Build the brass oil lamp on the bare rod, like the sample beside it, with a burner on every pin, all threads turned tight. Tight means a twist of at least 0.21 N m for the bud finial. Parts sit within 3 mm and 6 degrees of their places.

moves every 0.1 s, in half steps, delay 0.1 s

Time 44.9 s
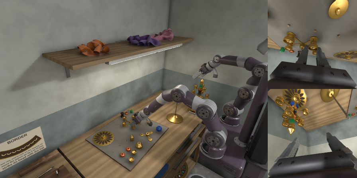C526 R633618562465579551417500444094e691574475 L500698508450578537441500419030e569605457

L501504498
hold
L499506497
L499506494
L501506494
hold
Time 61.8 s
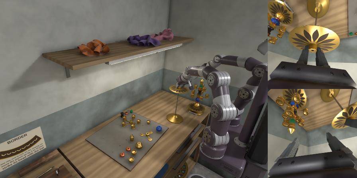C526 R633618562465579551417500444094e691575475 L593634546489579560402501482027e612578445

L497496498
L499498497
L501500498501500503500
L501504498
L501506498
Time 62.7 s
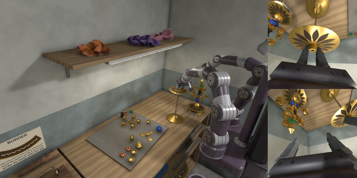C526 R633618562465579551417500444094e691575475 L593637546488579560402500482027e612578445

L499508497
L499510497
hold
L499496497
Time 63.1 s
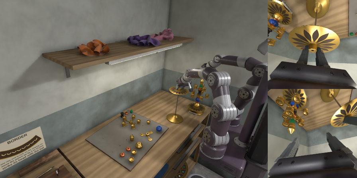C526 R633618562465579551417500444094e691575475 L593637546488578561402500482027e612578444

L499496497498500499500
hold
hold
hold
hold
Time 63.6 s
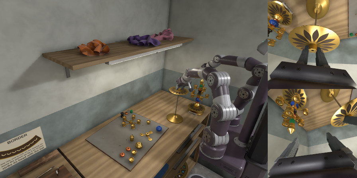C526 R633618562465579551417500444094e691575475 L593637546489579560402500482027e612578445

L497496498
L495498497
hold
hold
L501498498
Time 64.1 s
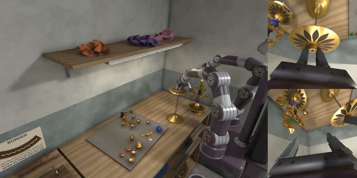C526 R633618562465579551417500444094e691575475 L593637546489579561402501482027e612578445

L504498500
hold
hold
L501498498
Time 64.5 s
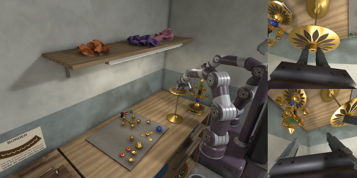C526 R633618562465579551417500444094e691575475 L594638546488579560402500481027e612578445

L499502497
L498502496
hold
L499496497
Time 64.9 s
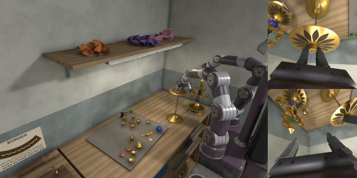C526 R633618562465579551417500444094e691575475 L593638546489579560402500482027e612578445

hold
L501498498
L499514497
L499532497
L499554497
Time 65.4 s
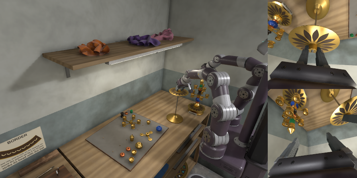C526 R633618562465579551417500444094e691575475 L593642546489579561402500482027e612579445

L499570497
L499580497
L500582496
L499584494
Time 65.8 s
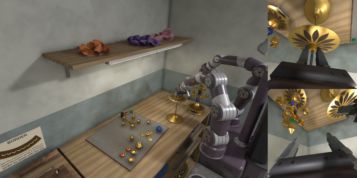C526 R633618562465579551417500444094e691575475 L593658546489579561402500481027e611582450

L500584496
L499584494
L500584496
L499582494
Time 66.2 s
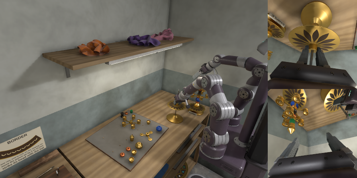C526 R633618562465579551417500444094e691575475 L593677546489579561402500481027e609588458

Re500498500 L499580494e495552527
Re499498502 L499572494e498562511
Re500500500 L499560494e500562500
Re500500500 L499542494e501546498
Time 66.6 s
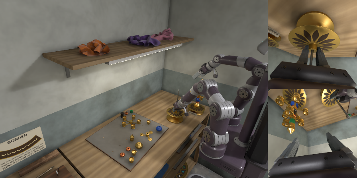C526 R633618562465579551417500444094e691574475 L593693546489579561402500482027e609599462

L499526494e500528500
L499508494e500510500
Le500504500
hold
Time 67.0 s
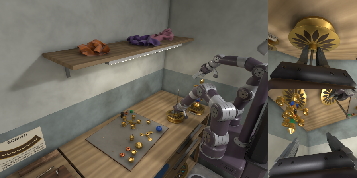C526 R633618562465579551417500444094e691575475 L593696546489578561402500482027e609603462

hold
L499496497500500500500
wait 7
L499498497500500500538
hold
hold
hold
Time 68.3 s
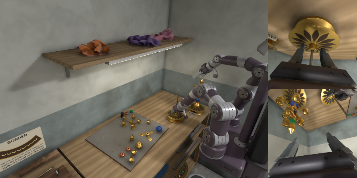C526 R633618562465579551417500444094e691575475 L593696546489578561402500482065e609603462

L500500496
Re499500502 L503500480e504504479
L501498461e505494468
Re500496500 L488490439498496499500e499470467
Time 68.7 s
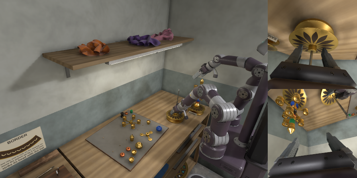C526 R633618562465579551417500444094e691575475 L593696542488578561402500482065e609603458

Re500500500 L471482426498490499500e495454466
Re500506500 L450484418500482500500e489454465
Re499504502 L433486414500476500500e485458467
Re501502498 L422492412497474501500e481462474
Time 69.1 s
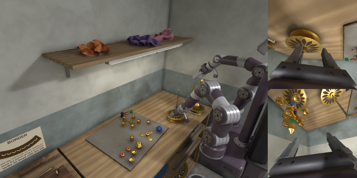C526 R633618562465579551417500444094e691575475 L585693526482578559404500471065e607593451

Re501500498 L419494415497472501500e477466481
Re501500498 L416496415499468502500e472470488
Re502500501 L413498416500466500500e470474488
L412500418499466502500e473486483
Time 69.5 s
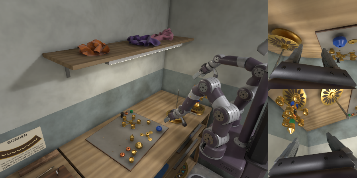C526 R633618562465579551417500444094e691575475 L568692509471579554412500452065e602587448

L411500420499464502500e475494480
L411500420499464502500
L411502420499464502500
L411502420499464502500
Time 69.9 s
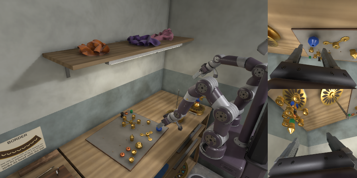C526 R633618562465579551417500444094e691575475 L550692493458579546426500432065e597586443

L411502420499464502500
L410504421500464500500
L410506421498464499500
L410504421497466501500
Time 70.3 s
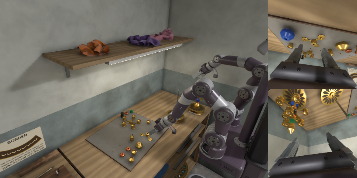C526 R633618562465579551417500444094e691575475 L532693478449579534445501417065e590587439

L413506421499468502500
L418506424499470502500
L426506429499472502500
L443504444499478502500
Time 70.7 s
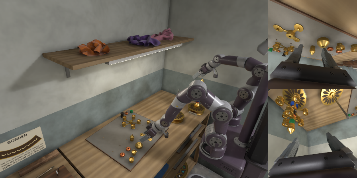C526 R633618562465579551417500444094e691575475 L516694463443579523463500407065e582590436

L462504463499486502500
L479502480499492502500
hold
hold
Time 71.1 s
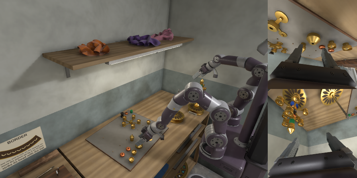C526 R633618562465579551417500444094e691575475 L510695458441579519469500405065e579591435

hold
hold
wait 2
L502498501
hold
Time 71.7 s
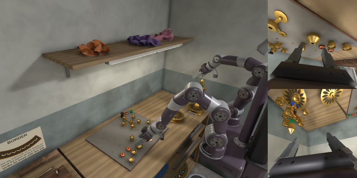C526 R633618562465579551417500444094e691575475 L510695458441579519469499405065e579591435

hold
L500502500
L502520501
L501538503500502500500
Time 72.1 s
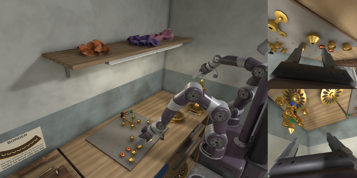C526 R633618562465579551417500444094e691575475 L510697458441579519469499405065e578592436

L501544503
L500536500
L503520499
L503506499
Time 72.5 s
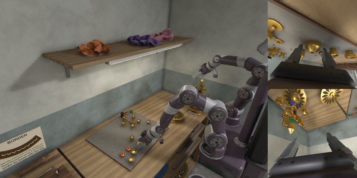C526 R633618562465579551417500444094e691575475 L510704458441579519468499405065e573597437

hold
hold
L500498500500500500460
L500498500500500500460
L500498500500500500460
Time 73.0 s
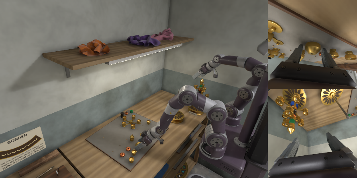C526 R633618562465579551417500444094e691575475 L510704458441579519468499405051e573597437

L500498500500500500490
L500496500500500500490
L500480500500500500490
L502458501
L507434507502502501500
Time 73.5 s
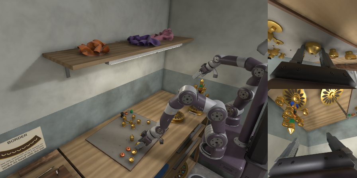C526 R633618562465579551417500444094e691575475 L510702458442579519468499405051e575595436

L517420515502506501500
L531414533500510500500
L545416549500516500500
Re500502500 L556420562500520500500e567454494
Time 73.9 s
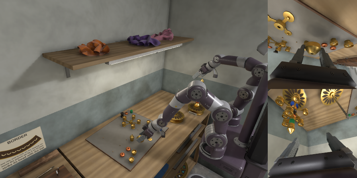C526 R633618562466579551417500444094e691575475 L515687463443579522464500407051e588585434

Re500504500 L560424567500524500500e560454494
L564428572502526501500e559464492
Re500500500 L566430576502526501500e555466491
L570434578502528501500e550472488
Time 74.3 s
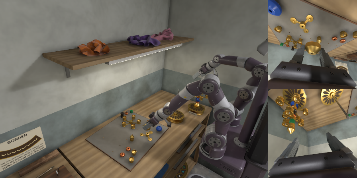C526 R633618562466579551417500444094e691575475 L527672476447579531449500414051e601577432

L573436580500528500500
L575438581500530500500
L576440579500530500500
L574442578503530499500
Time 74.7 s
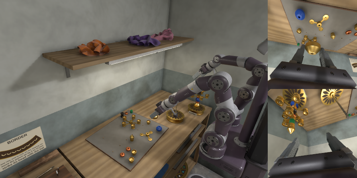C526 R633618562465579551417500444094e691574475 L541660491454579541433499426051e610574429

L573442580503530499500
L575442581501530498500
L576444579500530500500
L576448579502530501500
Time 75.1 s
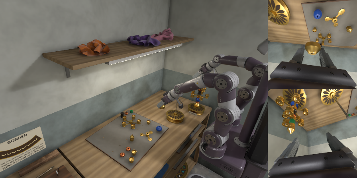C526 R633618562465579551417500444094e691574475 L556649507464579549419499441051e613573428

L576450579503530499500
L577450580503528499500
L577452580503528499500
L577456580501528498500
